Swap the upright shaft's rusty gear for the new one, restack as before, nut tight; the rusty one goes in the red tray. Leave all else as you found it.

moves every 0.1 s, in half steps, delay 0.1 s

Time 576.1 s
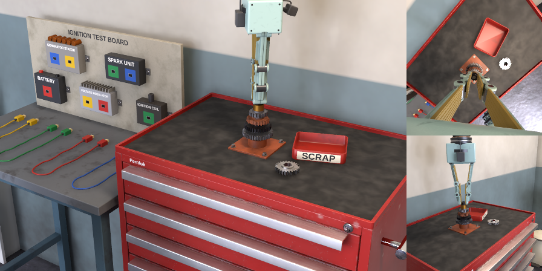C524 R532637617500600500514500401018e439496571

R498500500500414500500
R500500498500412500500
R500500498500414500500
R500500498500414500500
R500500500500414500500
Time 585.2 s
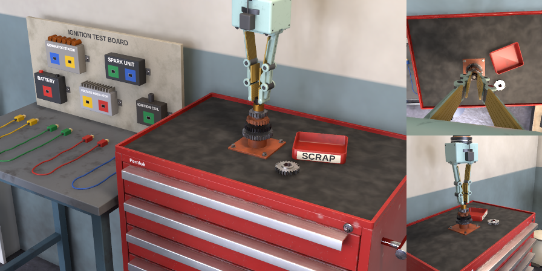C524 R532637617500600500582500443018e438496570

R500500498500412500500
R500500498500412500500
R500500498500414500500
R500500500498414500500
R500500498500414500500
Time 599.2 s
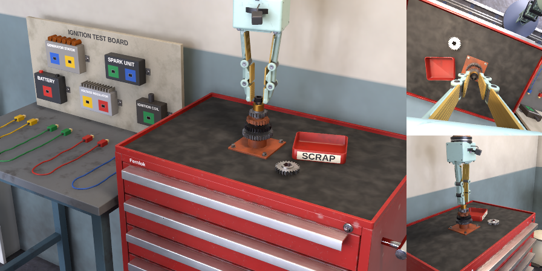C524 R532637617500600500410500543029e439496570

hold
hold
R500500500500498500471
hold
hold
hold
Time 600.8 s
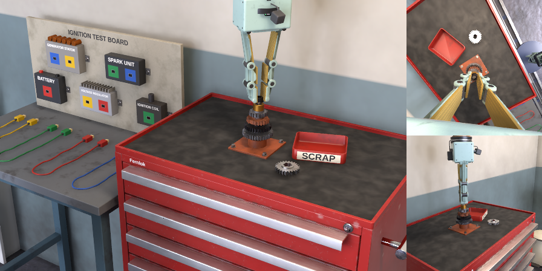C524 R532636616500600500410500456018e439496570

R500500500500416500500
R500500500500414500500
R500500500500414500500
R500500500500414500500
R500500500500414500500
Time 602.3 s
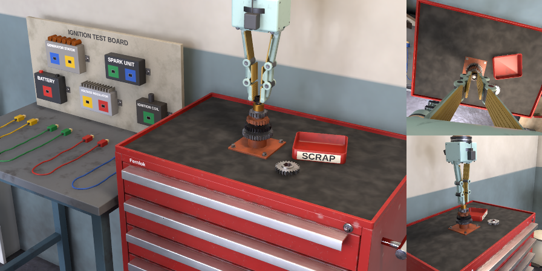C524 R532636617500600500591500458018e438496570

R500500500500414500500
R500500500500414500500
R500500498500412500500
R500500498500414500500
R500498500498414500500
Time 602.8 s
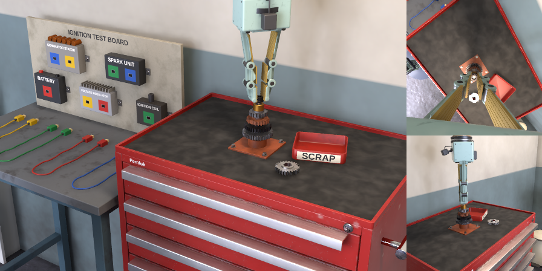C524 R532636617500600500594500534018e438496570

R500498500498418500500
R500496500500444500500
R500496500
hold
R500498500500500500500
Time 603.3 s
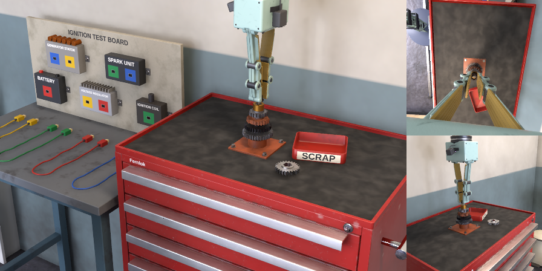C524 R532636617500600500562500579018e438496570

hold
hold
R500496500
R498492498
R482484494
R462482484
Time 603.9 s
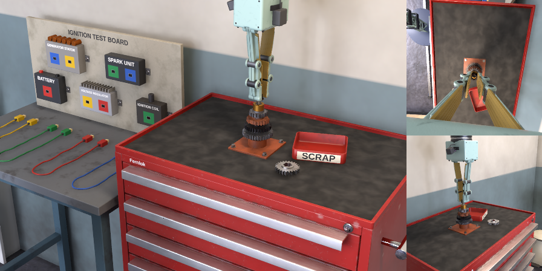C524 R531634616500600500562500579018e437494570

R433500474
R415528468
R411560467
R421578468
R439594477
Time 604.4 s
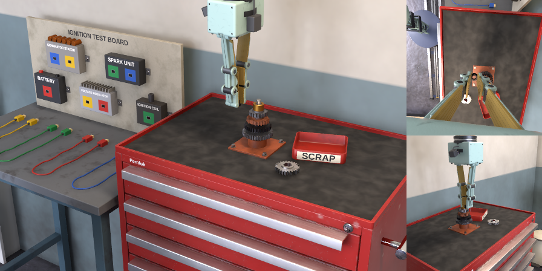C524 R515639610501600501562499578018e427487566

R455600483
R473596490
R487582495
R493556497
R498532498
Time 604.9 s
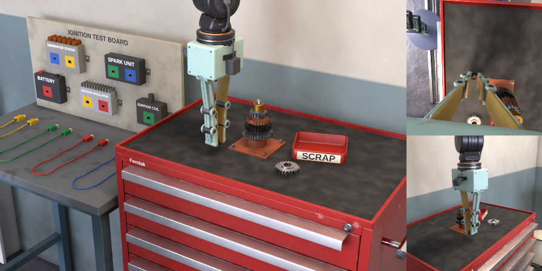C524 R505663606500600500562500579018e433492569

R500512500
R500508502
R500504500
hold
hold
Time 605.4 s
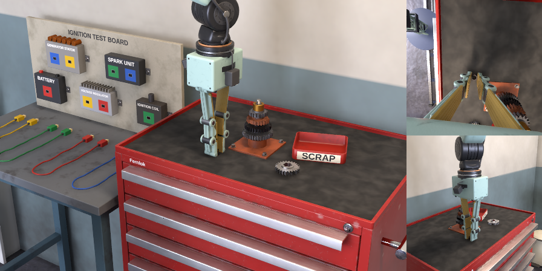C524 R504667606500600500562500579018e435494571

hold
R500500500500500500524
hold
hold
hold
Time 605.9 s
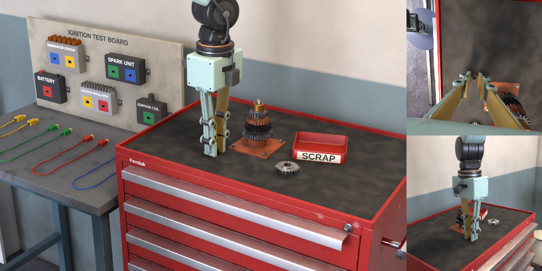C524 R504667606500600500562500579028e435494570

hold
hold
R500492500
R500474500
R502448502
R507420503
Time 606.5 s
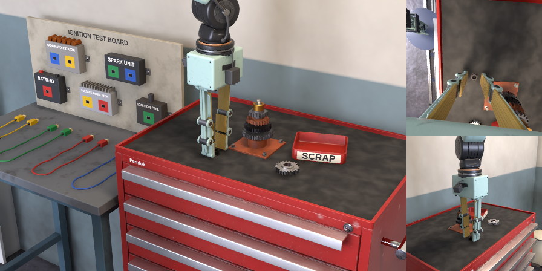C524 R504665606500600500562500579042e434493570

R518402506
R531396512
R549402520
R565414526
R581430531
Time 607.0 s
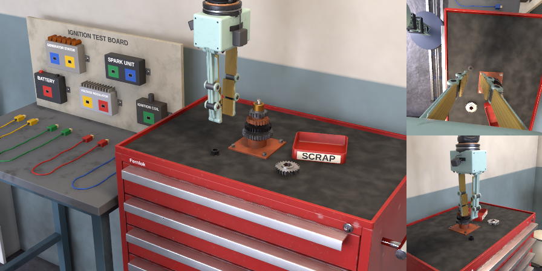C524 R510642608500600500562499579042e426486565

R589454533
R583486531
R562520523
R538542514
R518550506
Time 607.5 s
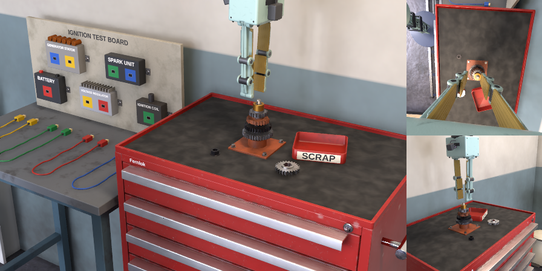C524 R529632616498600500562501579042e436494569

R505546503
R500532500
R500518500
hold
hold
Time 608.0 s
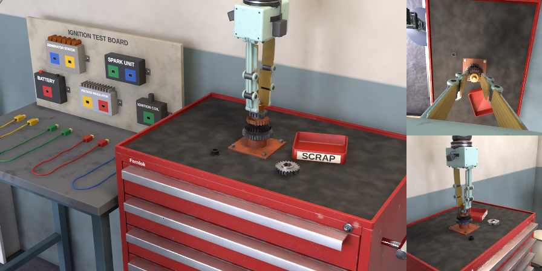C524 R532642616500600500562500579042e440498571

hold
R500500500500500500460
R500500500500500500460
R500500500500500500460
R500500500500500500460
hold
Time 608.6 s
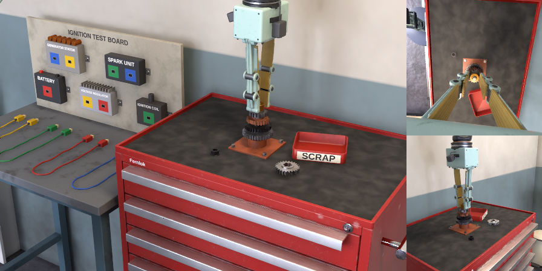C524 R532642617500600500562500579027e440498571

hold
R500498500
R500490500
R500478500
R500464500
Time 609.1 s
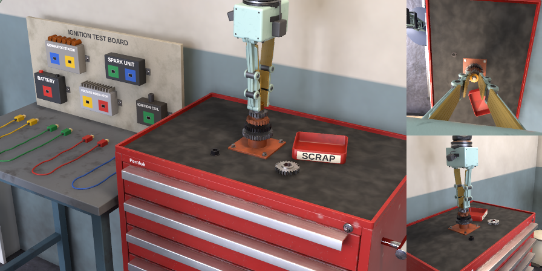C524 R532641617500600500562500579027e440498571

R498458502
R487462513
R474474528
R454504549
R440534562
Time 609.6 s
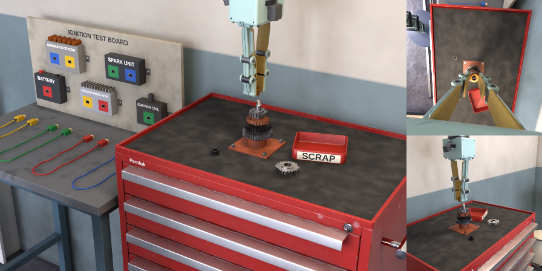C524 R527633622500600500562500578027e434494572

R439564565
R447578555
R460594542
R470602531
R484594518
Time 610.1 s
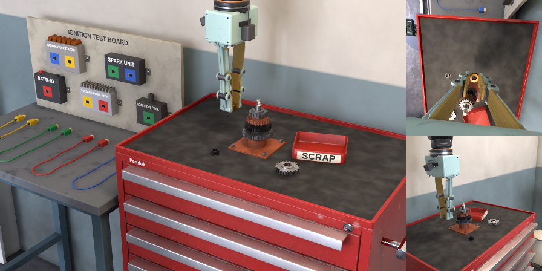C524 R514654635500600499562501579027e435499584

R492580508
R496552501
R498532500
R500512500
R502508500
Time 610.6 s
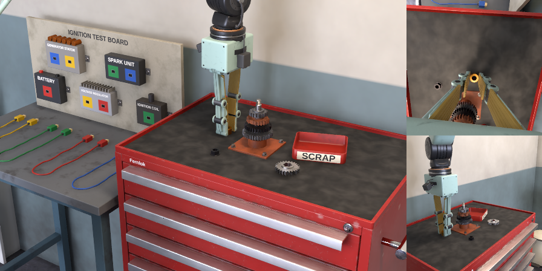C524 R513667636500600500562500579027e439504587

hold
hold
hold
R500502500500500500533
hold
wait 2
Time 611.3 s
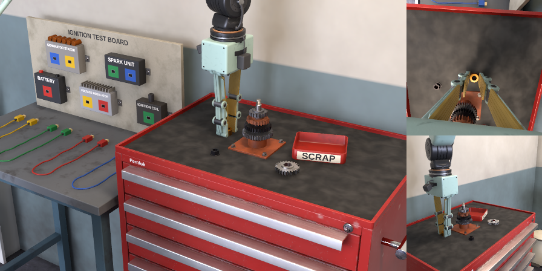C524 R513668636500600500562500579041e440505587

hold
hold
R500490500
R500474500
R505452495
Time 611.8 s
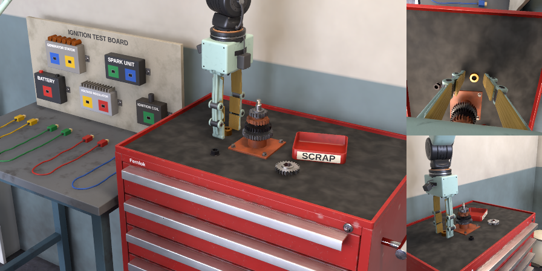C524 R513667636500600500562500579060e439504587

R515432486500496500500
R527420474500494500500
R536418461500494500500
R545424453500494500500
R550430448498494500500
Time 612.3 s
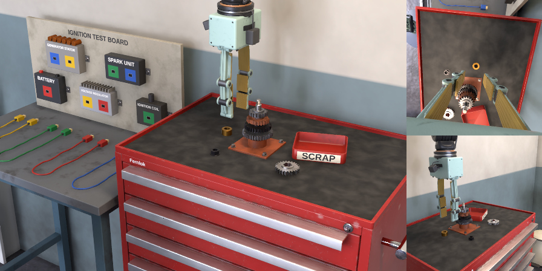C524 R520646629501600501558499581060e435496578

R550438448498494500500
R546450451498496500500
R538466459498496500500
R530486471
R516508482
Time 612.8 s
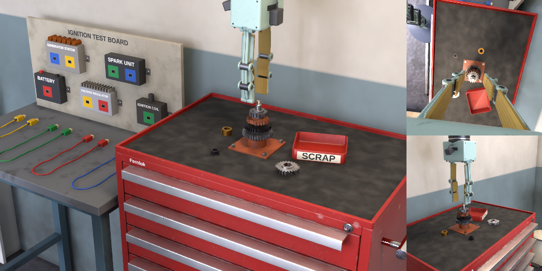C524 R530635618500600501555500583060e437495571

R508532492
R502546500
R500548502
R498538500
R500526500
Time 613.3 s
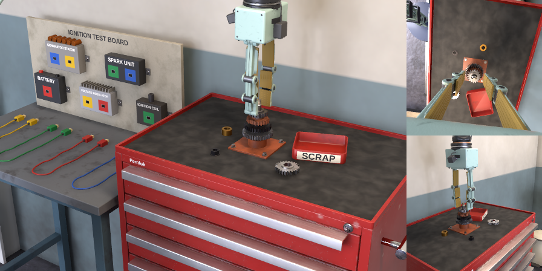C524 R532644617500600500555500583060e441498572

R500514500
hold
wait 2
R500500500500500500460
R500500500500500500460
R500500500500500500460
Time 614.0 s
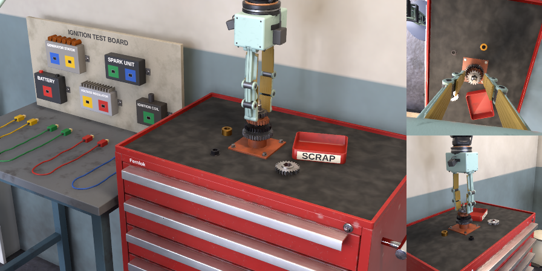C524 R532646617500600500555500583060e442499572

hold
R500500500500500500460
R500500500500500500490
R500490500500500500490
R500470500500500500490
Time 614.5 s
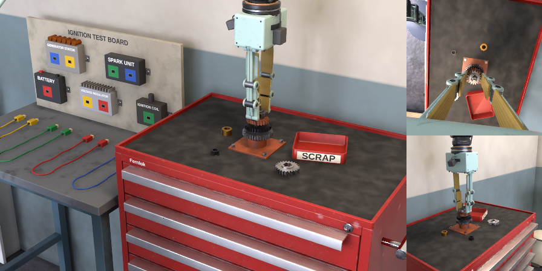C524 R532646617500600500555500583045e442499572

R500448500
R500436500
R493444489
R481458469
R466482446
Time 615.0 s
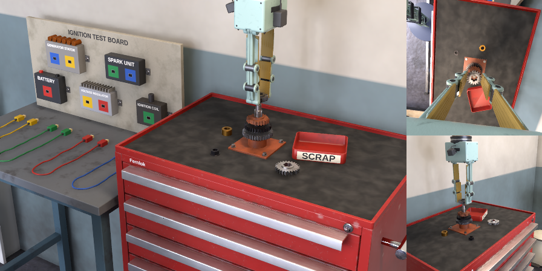C524 R531635616500600500555500583045e437495570

R451508425
R447540420
R455568428
R466594446
R478606464
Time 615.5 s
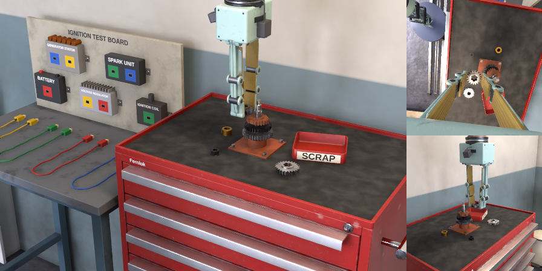C524 R520640599501600501555498583045e430487560

R487604478
R493592489
R495568495
R498542498
R498520500
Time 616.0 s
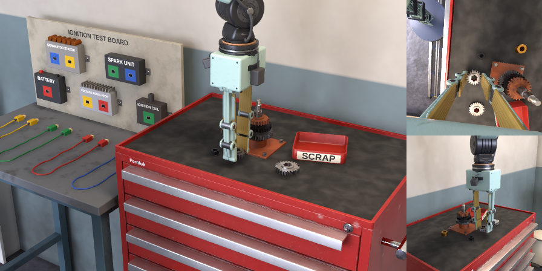C524 R517664593500600500555501583045e441495563

R500510500
R500506500
hold
hold
R500500500
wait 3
R500500500500500500526
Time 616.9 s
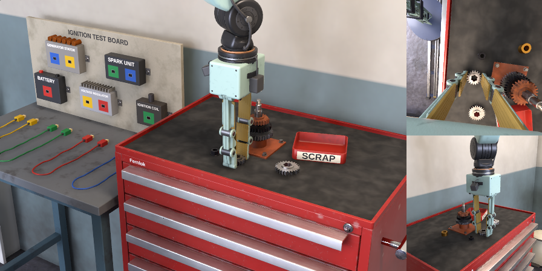C524 R517667593500600500555500583045e442496563

hold
hold
hold
hold
hold
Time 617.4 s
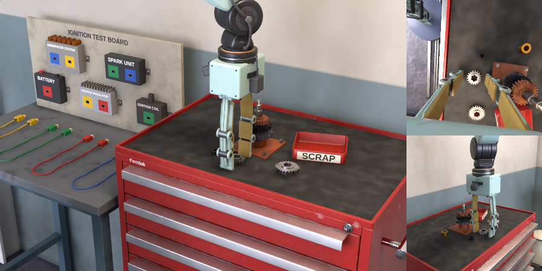C524 R517667593500600500555500583071e442496563

R500494500
R500480500
R500458500500510500500
R500434502500534500500
R503420505500556500500
R508414510500568500500
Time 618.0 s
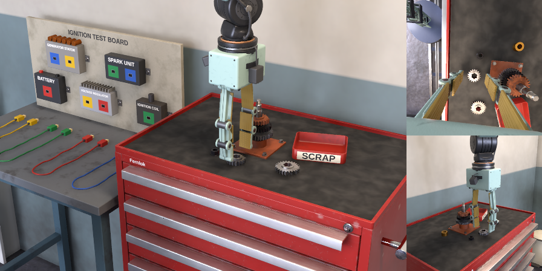C524 R517660593500600500563500577071e438493562

R512416518500570502500
R516418527500570502500
R522424534500568502500
R531436546500568500500
R537450557500570500500
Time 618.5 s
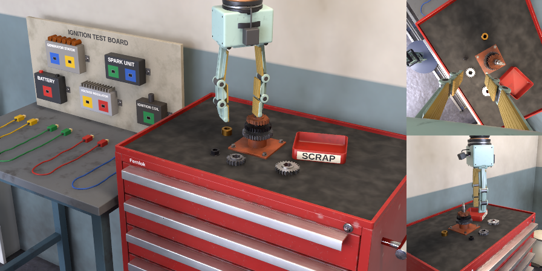C524 R520638599500600500596500527071e430487560

R541470567500570502500
R544496568500566502500
R539524557500562500500
R526546541502548498500
R513564522502526498500
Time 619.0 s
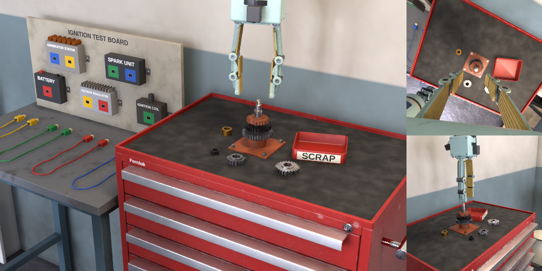C524 R531633615499600499593500463071e438495570

R506574507
R502572500
R500556498
R500538500
R500520500
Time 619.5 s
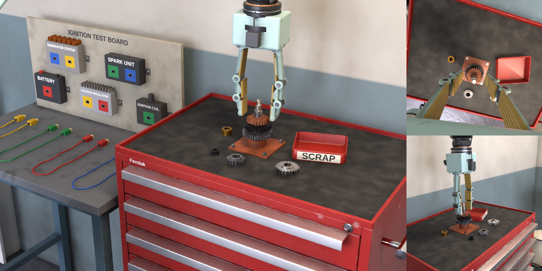C524 R532648616499600499590500456071e443500573

hold
R500502500
R500502500
R500502500
hold
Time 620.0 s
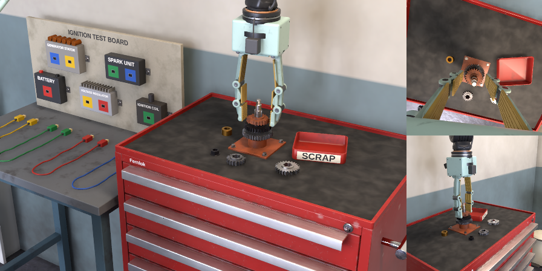C524 R532651616500600500590500457071e444501573

R500500500500500500460
R500500500500500500460
R500500500500500500460
R500500500500500500460
R500498500500500500490
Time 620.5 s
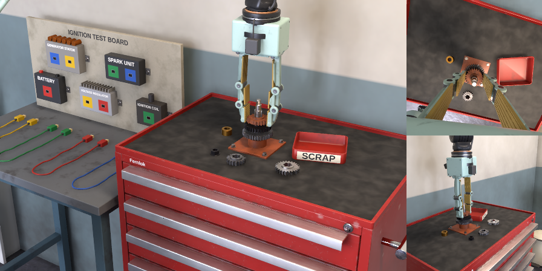C524 R532651616500600500590500457056e444501573

R500488500500500500490
R500472500500500500490
R500454500
R500442500
R500438500
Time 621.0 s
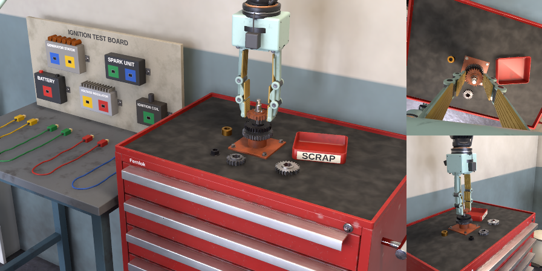C524 R532646616500600500590500457055e442499572

R500438500
R512448497500498500500
R527458492500496500500
R556480485500494502500
R579502478500490502500
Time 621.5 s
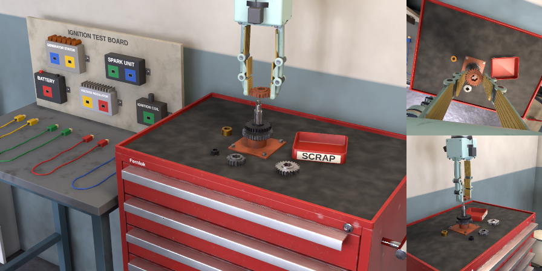C524 R534632616501600500591499458055e438495570

R593526475500488500500
R594540473502488498500
R590550474501488496500
R587556475501488496500
R575566479499490496500
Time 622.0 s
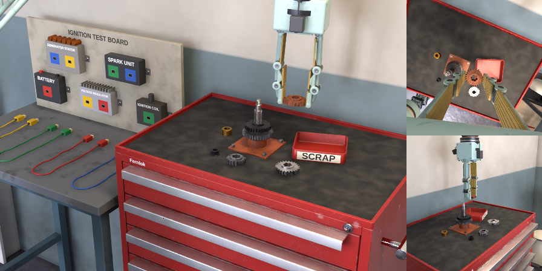C524 R556638609498600500594502467055e455510569

R564570482499490496500
R544568488501490496500
R523556495501492496500
R510538498
R502524500
